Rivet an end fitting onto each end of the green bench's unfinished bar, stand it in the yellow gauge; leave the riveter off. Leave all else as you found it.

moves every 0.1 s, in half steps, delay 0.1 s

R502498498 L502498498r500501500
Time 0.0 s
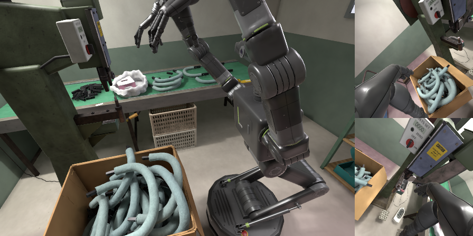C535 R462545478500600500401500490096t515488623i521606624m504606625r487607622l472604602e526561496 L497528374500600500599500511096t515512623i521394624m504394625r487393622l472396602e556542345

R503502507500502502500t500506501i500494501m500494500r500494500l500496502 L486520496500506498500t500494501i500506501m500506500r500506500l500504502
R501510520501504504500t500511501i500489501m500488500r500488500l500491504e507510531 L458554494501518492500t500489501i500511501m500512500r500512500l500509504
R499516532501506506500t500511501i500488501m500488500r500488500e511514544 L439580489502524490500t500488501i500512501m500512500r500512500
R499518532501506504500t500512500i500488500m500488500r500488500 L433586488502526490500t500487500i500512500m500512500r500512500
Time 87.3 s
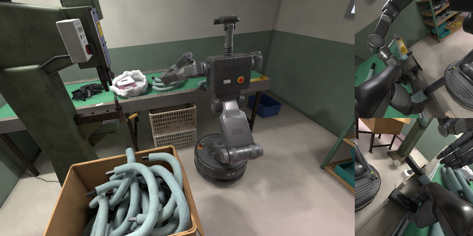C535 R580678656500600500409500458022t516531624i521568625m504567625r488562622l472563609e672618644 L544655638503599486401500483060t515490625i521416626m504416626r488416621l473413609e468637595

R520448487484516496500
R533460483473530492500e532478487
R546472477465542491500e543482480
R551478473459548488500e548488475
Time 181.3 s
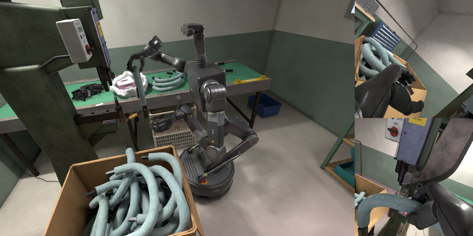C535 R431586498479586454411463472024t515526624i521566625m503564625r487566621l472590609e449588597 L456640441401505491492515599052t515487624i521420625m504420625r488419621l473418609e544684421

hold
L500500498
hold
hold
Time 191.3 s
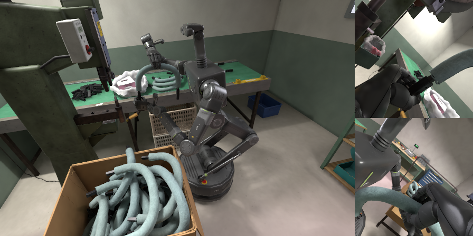C535 R462591527512594468533466412021t516528624i521564625m504563625r487566621l472590609e458609615 L424640515470502596595510529020t515472625i521439626m504437625r488438622l472443609e507676423

Lt505457479i499519491m500513495r500506498
Lt506455476i499523490m500514494r500507497
hold
Li498523490
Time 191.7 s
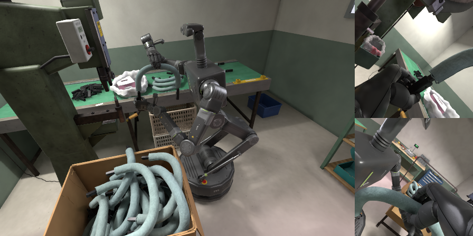C535 R462591527512594468533466412021t516527624i521564625m504563625r487566621l472590609e458609615 L424640515470503595595511529014t515468624i524439625m503439625r487439622l472442609e507676423

Lt506456475
hold
L504496499t507455474i489522489r501506498
Rm500497499
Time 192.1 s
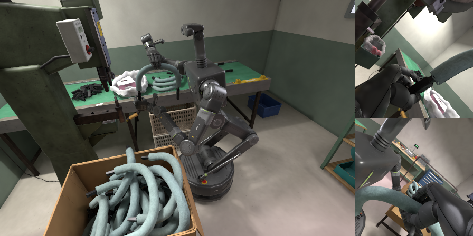C535 R462591527512594468533466412021t516528624i521564625m504563625r487566621l472590609e458609615 L424640515470502595595510529014t515469624i530441625m503439625r487439621l472442609e507676423

Rt500504499i500497499m500499499
Rt501500500i500501500m500501500 Lt507457475i501523490m502514493
Rt500499500m500501500r500501500l500501500
Rt500499500i500502500m500502500r500502500l500502499
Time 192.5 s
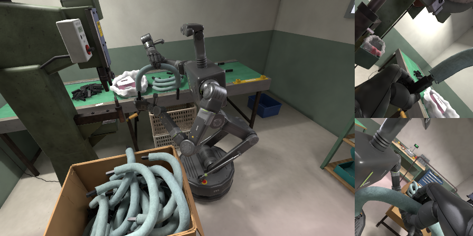C535 R462591527512594468533466412024t516526624i521565625m504564625r487566621l472590609e458609615 L424640515470502596595511529014t515468624i517439625m503439625r488439621l472442609e507676423

Rt500498500i500502500m500502500r500503500l500503499
Rt500497500i500504500m500504500r500505500l500505498
Rt499490500i500510500m500511500r500510500l500508497
Rt499483499i500514500m500516500r500514501l500508496
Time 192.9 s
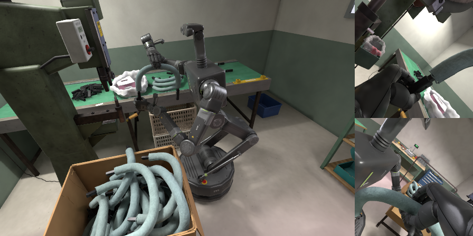C535 R462591527512594468533466412031t516523624i521569625m504568625r487571621l472593608e458609615 L424640515470503595595511529014t515468624i518439625m504439625r488438622l472442609e507676423

Rt499482499i500515500m500517500r500514501l500508496
Rt500491500l500507496
Rl499506497 Lt510456476i501520491r501511496
Rl499504498
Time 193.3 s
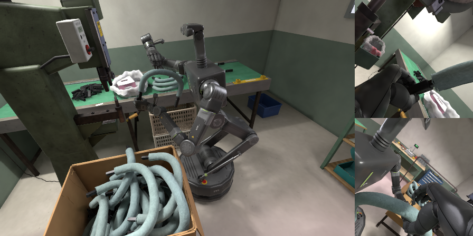C535 R462591527512594468533466412065t515506624i521586625m504586625r487586622l473600604e458609615 L424640515470502595595512529015t509469624i518442624m504438625r488433623l472442609e507676423

Rt500501500l499502499 Lt515455476i502517493
Rl500499501
Rl500497501
Rl500497502 Lt515454475r500512495
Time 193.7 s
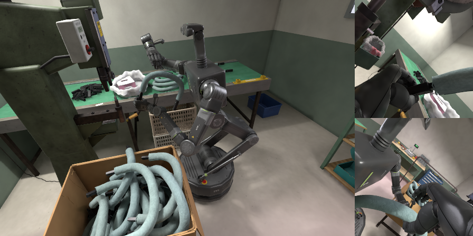C535 R462591527512594468533466412065t515507624i521586625m504587625r487586622l472601604e458609615 L424640515470502595595512529015t510469624i521442624m504438625r488433623l472442609e507676423

Rl500498501
Rl500499501
Rl500497501 Lt516454475r500510496
Rl500496502
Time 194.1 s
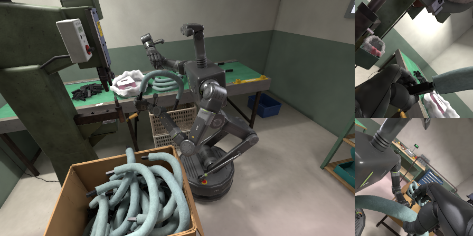C535 R462591527512594468533466412064t515507624i521586625m504587625r487586622l473596607e458609615 L424640515470502595595512529014t510469624i521443624m504438625r488433622l472442609e507676423

R503498496l500497501
Rl500499501 Lt517454474m500516493
Rl500498501
Rl500497501
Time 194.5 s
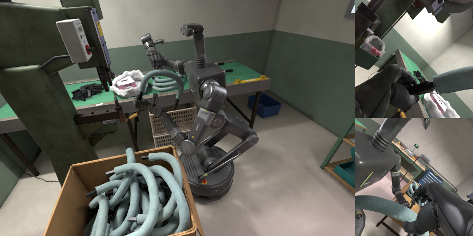C535 R462591527512594468533466412064t515507624i521586625m504587625r487586622l473593608e457609614 L424640515470502595595512529015t511469624i522442624m504438625r488433621l472442609e507676423

R504498499l500497501 Lt517454474r499509497
hold
R501480504 L498500498
R500458510 L494504497
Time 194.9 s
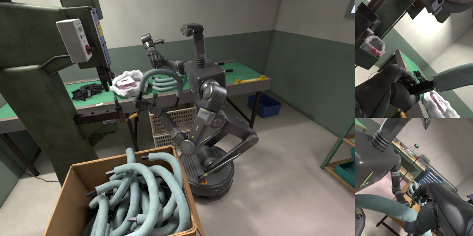C535 R462591527512594468533466412064t515507624i521586625m504587625r487586622l473589609e457608614 L424640515470502595595512529015t512469624i522442624m504438625r487434621l472442609e507676423

R498450512 L490506497
R494462511 L492506497
R478478511498510500500 L494502497t517454474i498518492r501507498
R456492509496526499500 L498500498
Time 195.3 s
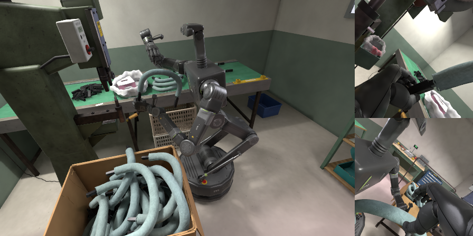C535 R461583530512594468533465412064t515507624i521586625m504587625r487586622l473589609e456605613 L422642515470502596595512529015t513469624i522442624m504438625r487435621l472442609e507676423

R420500508496534499500e517504521 L501498496498498500500
R386502503494536499500e505502507 L503496492496496501500e499496494
R361504499494536501500e491504491 L504494486495494503500
R347506495494536501500e483502479 L506490485495494503500
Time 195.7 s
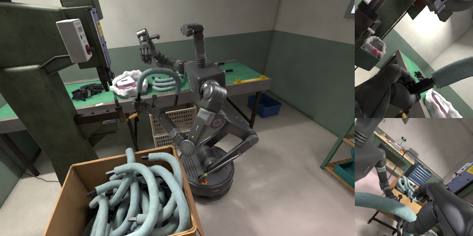C535 R438583531503592461508461408064t515507624i521586625m504587625r487586622l473589609e457606614 L421642514468504595594515531015t516469624i519440625m504438625r487436621l472442609e507676422

R352508491494536501500i500501500 L507490483493494503500
R366508489496534501500t500502500i500497500m500498500r500499500l500499500 L507486481493494503500
R383518486496534501500t500508500i500491500m500493500r500493500l500493500 L509486479491492505500
R395524484497536504500t500513500i500487500m500488500r500488500l500489500 L509480481489490508500
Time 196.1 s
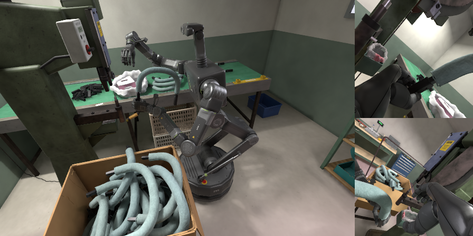C535 R411585530496591458488458410062t515508624i521584625m504586625r487586622l473588609e453606608 L422641510464508593592520534015t517468624i519440625m504438625r487437621l472442609e509675420

R402538479497536504500t500512500i500488500m500488500r500488500l500489500e490510486 L509478479486486510500t512455474m501516492
R403552475497534504500t500510500i500496500m500490500r500495499l500491500e490514486 L510474477486486510500
R405570471497534504500t500502500i500496500m500495500r500495499l500496500 L510468475486486510500
R410578470497536504500t500502500m500497500l500497500 L508466473484486510500
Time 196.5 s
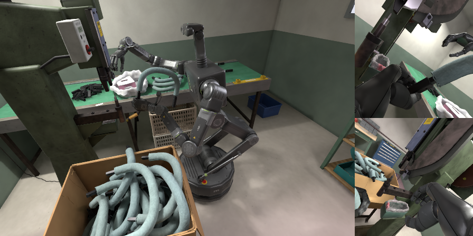C535 R387596526483590460465456417035t515522624i521572625m504571625r487573621l473574609e450609605 L423636505453515587586533540015t517469624i519440625m504439625r487437621l472442609e509675419

R421586472497536504500i500499500m500499500r500497500 L510464473486486510500
R434592472497534504500t500506499i499498500m500498500 L512460474486486510500t511455475i501521491e488486486
R454594473497534504500t500502500i500499500m501500500 L510458473486486510500
R471596475497534504500t500503500i500498500m500499500r500494500l500494500 L510458471486486512500
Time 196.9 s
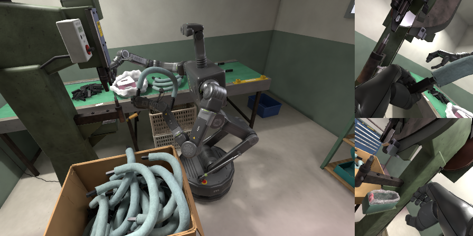C535 R372615521473589464446455429029t515525624i521569625m504569625r487571621l473573609e449616603 L424628499443520580578545544015t518469625i525441625m504438625r488436621l472442609e508673417

R489600480498528502500t500499500i500499500r500499500l500499500 L511460469486486512500
R500600484500520498500t500504500i500496500m500495500r500496500l500495500e511534508 L511460469486488510500
R508608487503514496500i500496500r500496500l500495500 L509460469486488510500
R510616487505512495500i500496500m500495500 L509460469486486510500
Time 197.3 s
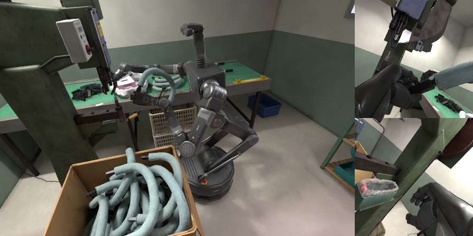C535 R370634519468589468436455438025t515527624i521567625m504567625r487567621l473568610e452624605 L426622494435523573570555545015t517470625i526442624m504438625r488435621l472442609e506670413

R514626488505512495500t499503500i500496500m500495500r500495500l500494500 L509464469487486508500
R516630488505512495500t499503500i500496500m500495500r500496500l500494500 L507464469488486510500t511454473i494519490e489480482
R518634491505512497500t500503500i500496500m500495500r500495500l500494500 L507466471488486510500
R518636491505512497500t500504500i500496500m500495500r500495500l500494500 L507468471486484512500i492520490
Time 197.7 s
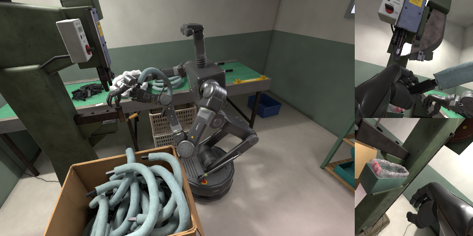C535 R373660517469591474429459442016t515531624i521562625m504561625r487561621l472560610e455636603 L426615487426524563560566545014t517470625i529444624m504439625r488435621l472442609e503666410

R520636491505512497500t500504500i500496500m500495500r500495500l500494500 L503470468484484512500
R520636491505512495500t500504500i500495500m500495500r500495500l500495500 L499470465484484512500
R522630491505512495500t500504500i500495500m500495500r500495500 L498468463484484512500
R524628491505512495500t500504500i500495500m500495500r500496500e525566467 L498470463484484514500
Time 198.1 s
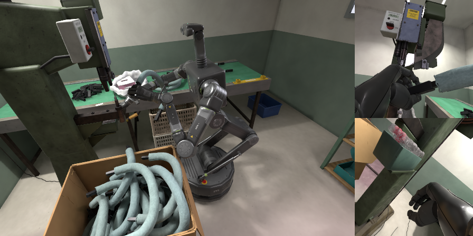C535 R376689515470593479423464448005t515535624i521557625m504554625r487554622l472554610e460650598 L426609480418524551549577542015t515471625i528444624m504439625r488435621l472442609e502663406

R526622492505508497500t500504500i500495500r500497500e525558467 L496470463486484514500
R527618494505504495500t500504500i500496500 L494472463486484512500
R533616493505500495500t500504500 L493470465484484512500t513452473i492519490
R539614494505500495500t500501500 L495472467484484514500
